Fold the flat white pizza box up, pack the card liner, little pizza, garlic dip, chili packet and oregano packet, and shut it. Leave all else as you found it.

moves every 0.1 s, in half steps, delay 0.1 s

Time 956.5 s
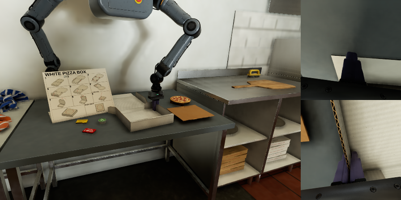C518 R510612542498600499412498453007e560482540 L345606538517591463590500543000e335478528

hold
hold
hold
hold
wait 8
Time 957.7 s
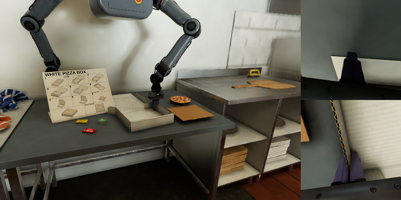C518 R510612542498600499412498453007e560482540 L345606538517591463590500543000e335478528

hold
hold
hold
hold
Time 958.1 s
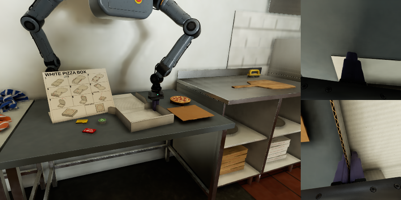C518 R510613542498600499412498453007e560482540 L345606538517591463590500543000e335478528

hold
hold
hold
hold
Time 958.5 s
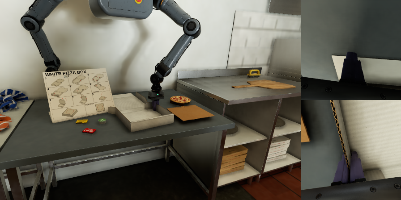C518 R510613542498600499412498453007e560482540 L345606538517591463590500543000e335478528

hold
hold
hold
hold
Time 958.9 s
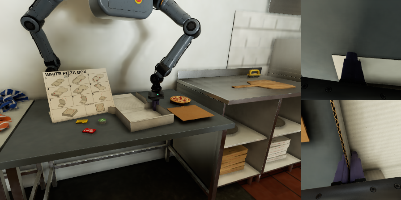C518 R510613542498600499412498453007e560482540 L345606538517591463590500543000e335478528

hold
hold
hold
hold
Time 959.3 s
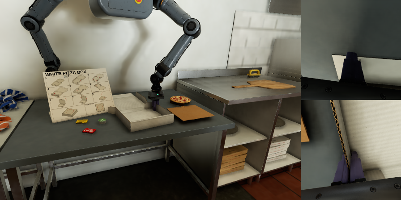C518 R510613542498600499412498453007e560482540 L345606538517591463590500543000e335478528

hold
hold
hold
hold
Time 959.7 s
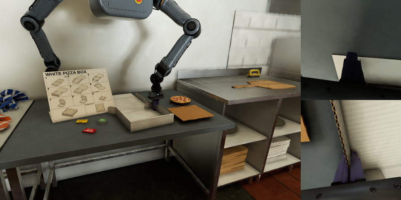C518 R510612542498600499412498453007e560482540 L345606538517591463590500543000e335478528

hold
hold
hold
hold
hold
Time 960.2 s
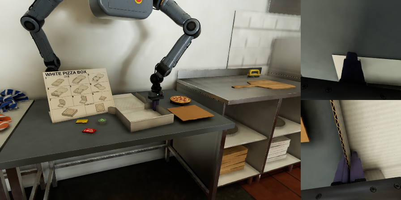C518 R510613542498600499412498453007e560482540 L345606538517591463590500543000e335478528

hold
hold
hold
hold
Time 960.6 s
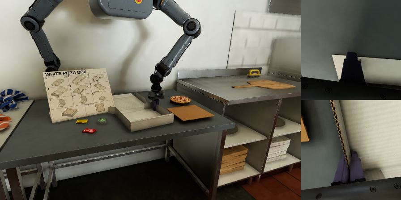C518 R510612542498600499412498453007e560482540 L345606538517591463590500543000e335478528

hold
hold
hold
hold
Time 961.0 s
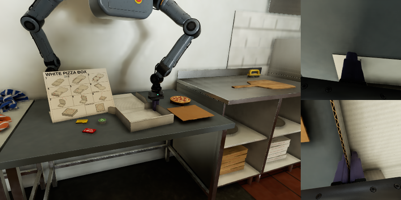C518 R510613542498600499412498453007e560482540 L345606538517591463590500543000e335478528

hold
hold
hold
hold
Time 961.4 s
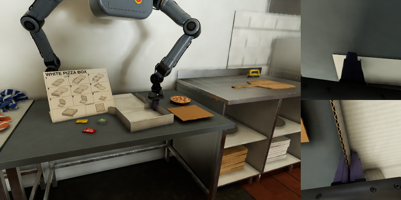C518 R510613542498600499412498453007e560482540 L345606538517591463590500543000e335478528

hold
hold
hold
hold
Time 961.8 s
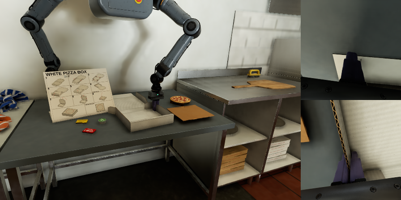C518 R510613542498600499412498453007e560482540 L345606538517591463590500543000e335478528

hold
hold
hold
hold
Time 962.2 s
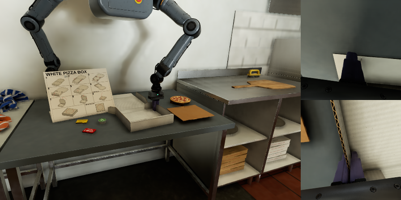C518 R510613542498600499412498453007e560482540 L345606538517591463590500543000e335478528

R500500500500500500500
hold
hold
hold
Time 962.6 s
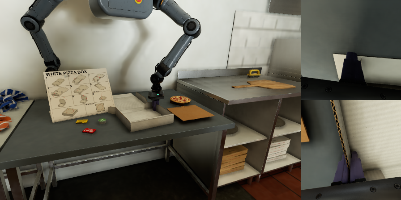C518 R510613542498600499412498453007e560482540 L345606538517591463590500543000e335478528

hold
hold
hold
hold
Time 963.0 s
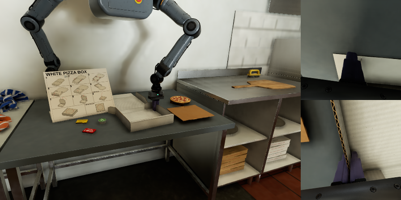C518 R510613542498600499412498453007e560482540 L345606538517591463590500543000e335478528

R500500500500500500525 L496462523505498503500
L497428547512496507500
L521432563514494508500
R499492502 L556458566515494506500
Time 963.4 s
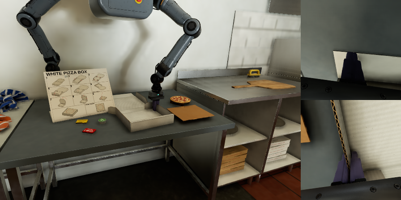C518 R510613542498600499412498453007e560482540 L344598543515593467590501544000e330471525

R502458501501502498500 L578476565515496506500
R503422499e545460527 L583486563512496507500
R501408498e557462564 L586492563512496507500
R498412511e550474581 L588492564515496506500
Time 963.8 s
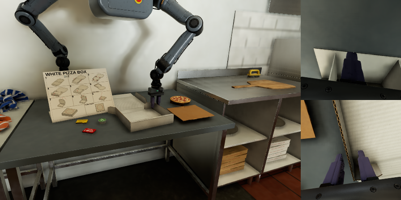C518 R510604541498600499411498453032e565477542 L359591557511597478588501548000e330470528

R480442537e531500593 L584490562515496506500
R465474570e511524599 L583492561514494508500
R459488592e498526578 L583492563514494508500
R458490591 L587490561514496508500
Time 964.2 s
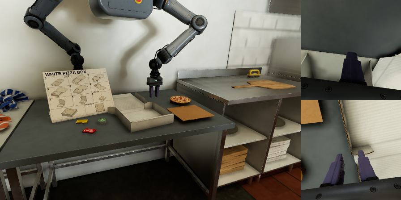C518 R506590550498600500411498454032e572477562 L378590571506599489586501551000e336474536

R457490588498498499500 L588492555512496507500
R459492589 L589494553513496505500
R458494591 L589494553510498503500e560518556
R459496589501500498500 L590494549
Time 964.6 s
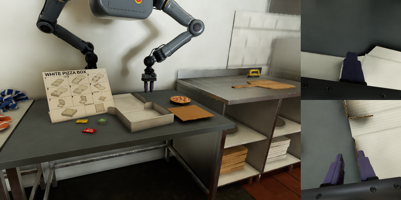C518 R498588568499600499412499453032e571481569 L396588582501600497584500554000e347479547

R459498592 L589494550
R460500590 L591494550
R462504587 L591494550
R465504582 L585494546
